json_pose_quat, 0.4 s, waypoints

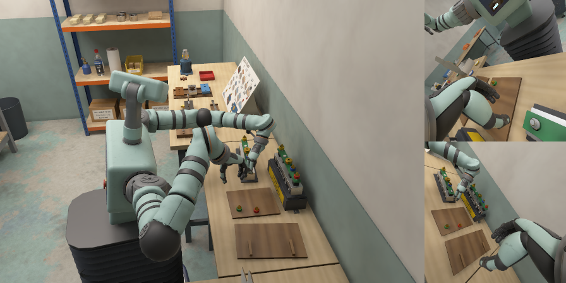R 348 -274 334, 0 0 -100, 98 17 0, 42, tips 13 12 105, 18 66 105, 3 67 105. L 542 21 105, -1 1 -100, 69 73 0, 36, tips 12 -14 104, 17 -62 106, 3 -62 105. Base. Camera 76 -1029 1002, 22 80 -55, 96 -27 -1
{"right": {"position": [0.348, -0.274, 0.334], "rotation": [0.002, -0.642, -0.766, -0.001], "gripper": 0.042, "thumb": [0.013, 0.012, 0.105], "index": [0.018, 0.066, 0.105], "middle": [0.003, 0.067, 0.105]}, "left": {"position": [0.542, 0.021, 0.105], "rotation": [0.005, -0.370, -0.929, -0.001], "gripper": 0.036, "thumb": [0.012, -0.014, 0.104], "index": [0.017, -0.062, 0.106], "middle": [0.003, -0.062, 0.105]}, "base": [0.000, 0.000, 0.000]}

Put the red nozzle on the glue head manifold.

{"right": {"position": [0.348, -0.273, 0.335], "thumb": [0.013, 0.011, 0.105], "index": [0.018, 0.066, 0.106]}, "left": {"position": [0.505, -0.136, 0.073], "rotation": [0.001, -0.287, -0.958, 0.003], "gripper": 0.033, "thumb": [0.013, -0.016, 0.104], "index": [0.017, -0.062, 0.105]}}
